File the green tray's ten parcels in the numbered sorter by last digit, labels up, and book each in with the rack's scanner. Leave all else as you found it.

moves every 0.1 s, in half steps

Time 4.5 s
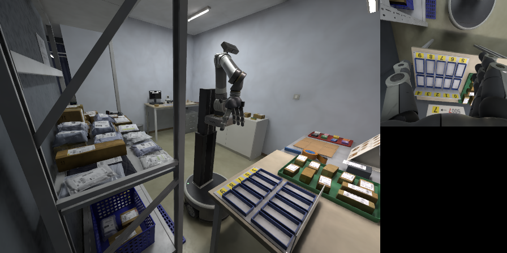C520 R565570458500600500575500566152t500408676i530590678m500590678r470590678e559465550

hold
B504500499
B514500497
B527500494
B538500491
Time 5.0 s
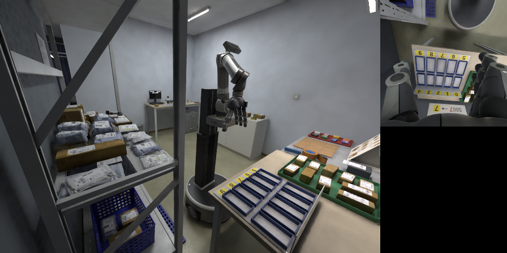C520 R568569453500600500576500565152t500408676i530590678m500590678r470590678e563465545

B548499488
B556499486
B560499487
B560499486
B558499486
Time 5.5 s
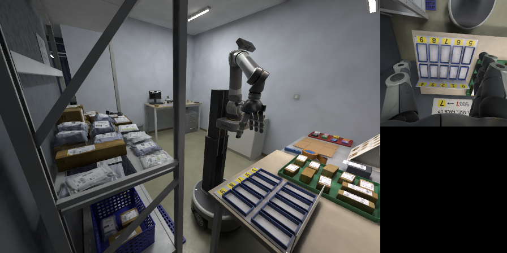C520 R582570427500600500580500561152t500408676i530590678m500590678r470590678e580465522

B553499488
B545500490
B534500493
B521500494
B509500497
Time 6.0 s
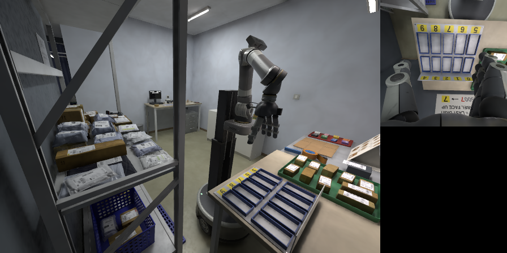C520 R589570411500600500581500558152t500408676i530590678m500590678r470590678e592465504

hold
hold
hold
hold
R518506501t500505500i500495500m500495500r500495500
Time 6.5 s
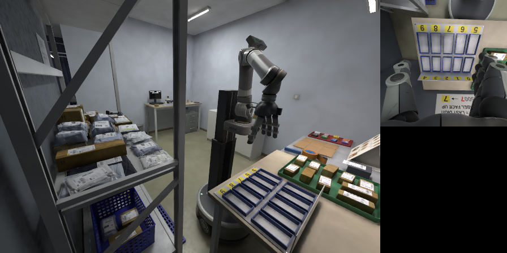C520 R590570412500600500581500558152t500408676i530590678m500590678r470590678e592465504

R540514502
R568524501
R590532500t500503499i500496499m500496499r500496499
R603536501500498500500t500502500i500499500m500499500r500499500
R610538502t500507502i500497501m500497501r500497501
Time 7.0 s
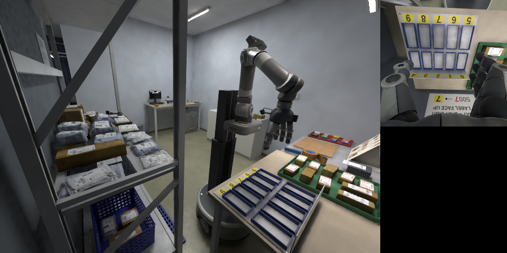C520 R612578412499600500581500559146t500414676i530583678m500583678r470583678e595466500

R611538504t500502500i500499500m500499500r500499500
R612540506499498498500t500506502i500495501m500495501r500495501
R612538507t500514504i500492502m500492502r500492502
R611538510499498498500t500498499i500501499m500501499r500501499
R611538515t500503500i500499500m500499500r500499500e519520453
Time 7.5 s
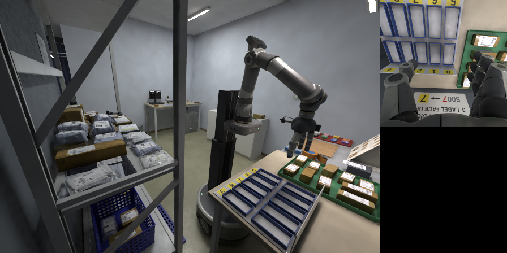C520 R644589414500600500580500560133t500422679i530578679m500578679r470578679e599469488

R611538519499498498500t500492496i500504498m500504498r500504498e522522451
R608538522499496498500t500495498
R609538529
R607536536
R605536539499498498500i500501500m500501500r500501500
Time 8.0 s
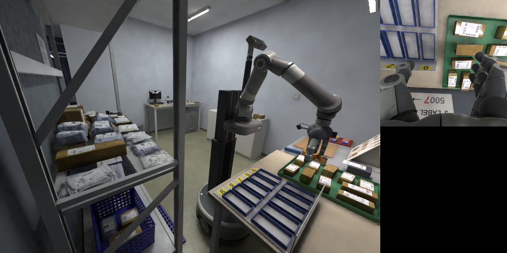C520 R674600422500600500579500561142t500416676i530581678m500581678r470581678e610476476

R603534545
R601534552499498498500
R596532560500496500500
R591530569e556520484
R587528573499498498500e555518491
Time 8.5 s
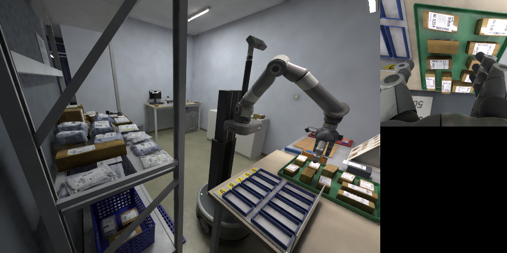C520 R702609439499600501578500563143t500416676i530582678m500582678r470582678e626482469

R584528577e558516498
R583530579499498498500e564520501
R582534578e566524502
R579546575e570532500
R571554567e571538497
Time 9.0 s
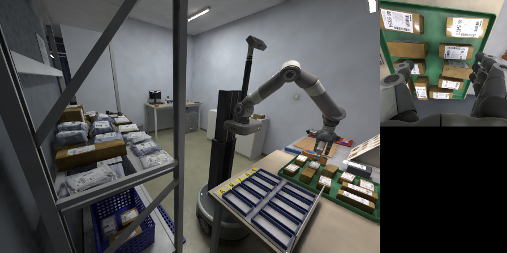C520 R724620460499600500578500563143t500416676i530582678m500582678r470582678e645489469

R553562551499498498500
R534564533
R515552515
R504534505
R500516500
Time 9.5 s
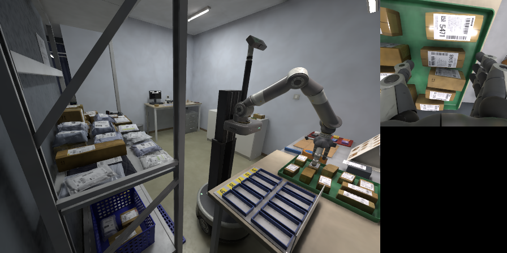C520 R731634467499600500577500564143t500416676i530582678m500582678r470582678e658498468

hold
hold
hold
R497516499
R497534499
R498542501
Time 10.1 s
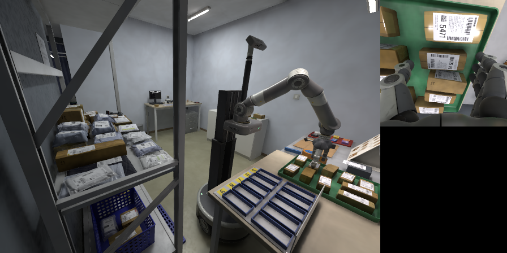C520 R731638467500600500577500564143t500416676i530582678m500582678r470582678e659500467

R500542500
R498534501
R500524500
R500512500
hold
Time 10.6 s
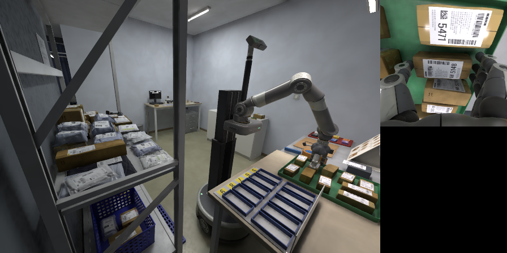C520 R731646467500600500577500564143t500416676i530582678m500582678r470582678e663505465

hold
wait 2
Rt500509500i500491500m500491500r500491500
Rt500513500i500487500m500487500r500487500
Ri500488500m500488500r500488500
Rt500502500i500495500m500495500r500495500
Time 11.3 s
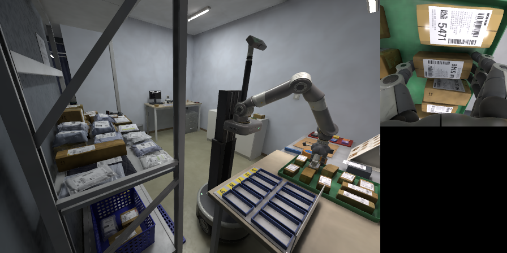C520 R731646467500600500577500564126t500423675i530572678m500572678r470572678e663505466

Rt500499502i500499501m500499501r500499501
Rt500507503i500497501m500497501r500497501
Rt500515503i500494501m500494501r500494501
Rt500516503i500493501m500493501r500493501
R499488498t500518502i500490501m500490501r500490501
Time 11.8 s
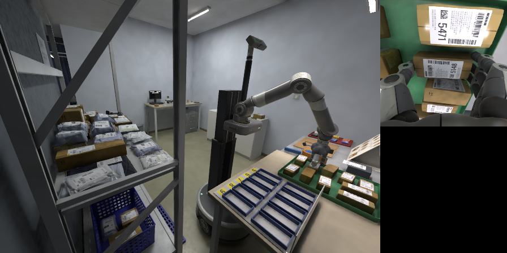C520 R731645467500600500577500564125t500424677i530571678m500572678r470571678e663505466

R497470499m500489501
R487444495500502500500t500517501
R468418488i500489501r500489501
R444414477502508499500
R417430464503518501500e414442507
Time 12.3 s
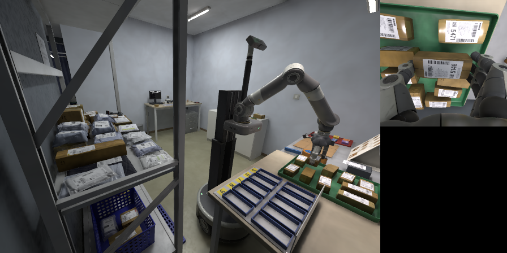C520 R724629464501600500579500561124t500424676i530571678m500571678r470571678e651492468

R397454455501526502500e414450507
R389478451501530502500
R387492451501532502500
R386498449501536502500
R384500450501540502500
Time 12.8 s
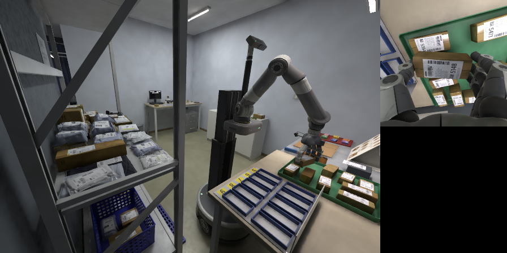C520 R690623449501600500595499532124t500424676i530571678m500571678r470571678e630481472

R384500450500542500500
R386500449500542500500
R387498451501542502500
R385500452501544502500
R384500450501546502500
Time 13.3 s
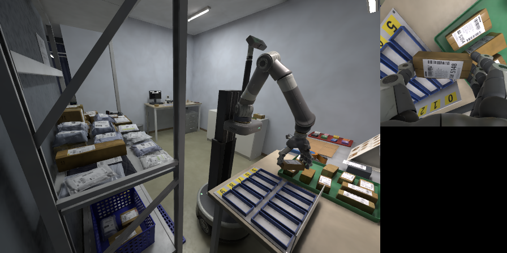C520 R658623435501600500600499490124t500424676i530571678m500571678r470571678e614476476

R386500449501544502500
R386498449499544503500
R387498451499544503500e453502503
R387498451500542500500e451506498
R384500450500540500500e456508495
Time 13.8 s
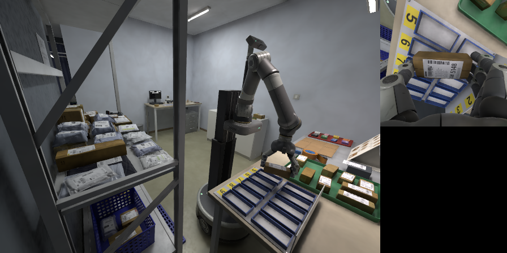C520 R626623421501600500586499450124t500424676i530571678m500571678r470571678e601476477

R386500449499538503500e458510494
R388500453499536503500e459514492
R387502451500534500500e458516490
R389508451500530500500e457524482
R390520454499526503500
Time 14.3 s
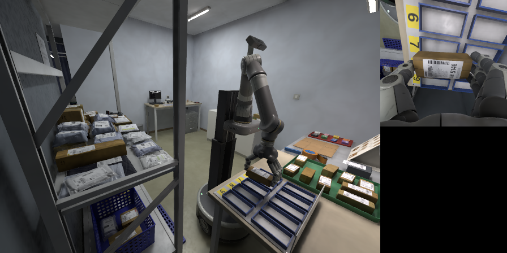C520 R598624409501600501568500426124t500424676i530571678m500571678r470571678e588480473

R405536459499520503500
R432554469498510501500
R457556482
R482544493
R497526497
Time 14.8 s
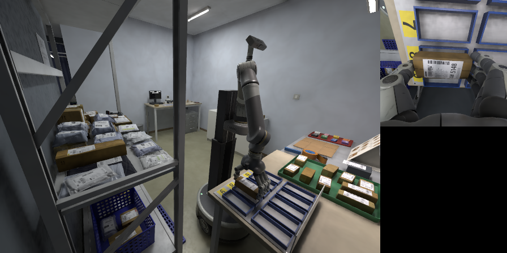C520 R580636401500600500560500420124t500424676i530571678m500571678r470571678e580491464

hold
hold
R501500502
R501500502500500500500
hold
R500500500
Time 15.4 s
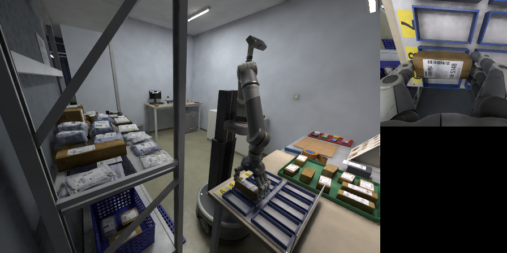C520 R581638401500600500560500420124t500424676i530571678m500571678r470571678e580492463

R500510500
R500520500
R500526500
R500524500
R500520500
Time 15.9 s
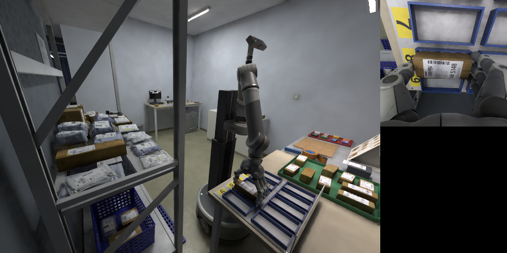C520 R580643401500600500560500420124t500424676i530571678m500571678r470571678e579495461

R502514499
R502508499
R501504502
Ri500491501m500491501r500491501
hold
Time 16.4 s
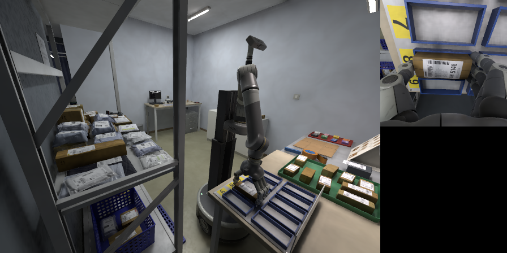C520 R581645401500600499560499420124t500423676i530570678m500570678r470570678e579496460

R500500500500500500500
hold
hold
hold
R500500500
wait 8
Rt500510502i500495501m500495501r500495501
Rt500501500i500499500m500499500r500499500
Rt500499500i500501500m500501500r500501500
Rt500497500i500503500m500503500r500503500
Rt500497500i500504500m500504500r500504500
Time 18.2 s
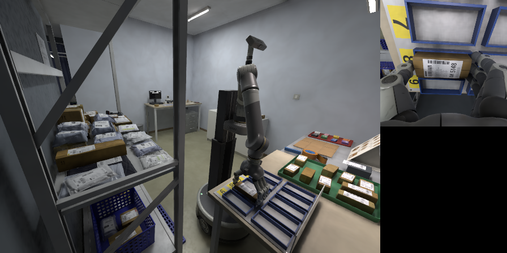C520 R581644401500600499560499420129t500420676i530573678m500573678r470573678e579496460

Rt500497500i500506500m500506500r500506500
Rt500499500m500504500
Rt500501500
Ri500501500r500501500
hold
R500494500
R500486500502500499500
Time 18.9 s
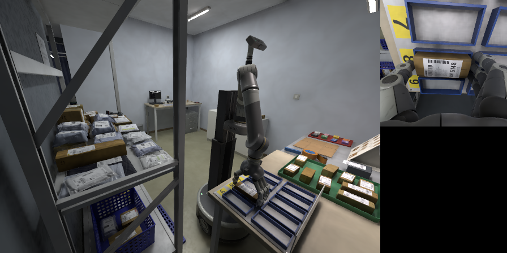C520 R581644401500600499560499420134t500420675i530578678m500577678r470578678e579495460

R501476502
R501462502
R501460502
R500468500
R500482500
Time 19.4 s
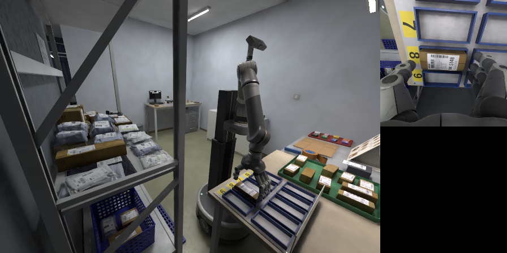C520 R581635401500600500560500420134t500420675i530578678m500577678r470578678e580490465

R500494500
hold
hold
R504480498t500508500i500493500m500493500r500493500
R513458499500502500500t500513500i500488500m500488500r500488500
